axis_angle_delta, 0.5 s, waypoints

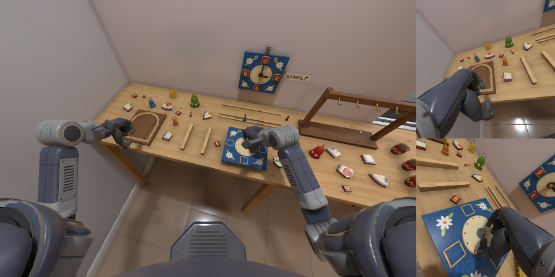R 479 -180 901, 0 1 -100, 96 26 0, 18, tips 17 24 106, 17 70 107, 6 43 73, -9 40 65, -21 39 58. L 452 298 992, 3 -27 -96, -100 -6 -1, 18, tips 17 -23 107, 17 -69 107, 6 -43 74, -10 -40 66, -22 -40 59. Base. Head 0 55. Camera 105 1 1488, 57 0 -82, 0 -100 0

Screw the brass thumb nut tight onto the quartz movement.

right position: -3.3 -6.4 6.6; rotation: 0.96 0.05 -0.26 14.8; gripper: 1.9; thumb: 0.0 -0.1 0.0; index: 0.0 0.1 0.0; middle: 0.0 0.0 0.1; ring: 0.0 0.0 0.1; little: 0.0 0.0 0.1
left position: 3.6 4.4 -0.4; rotation: 0.33 0.17 0.93 22.1; gripper: 1.4; thumb: 0.0 -0.4 -0.1; index: 0.0 0.4 -0.1; middle: 0.0 -0.1 0.0; ring: 0.0 0.0 -0.1; little: 0.0 0.0 0.0
base: 0.0 0.0 0.0
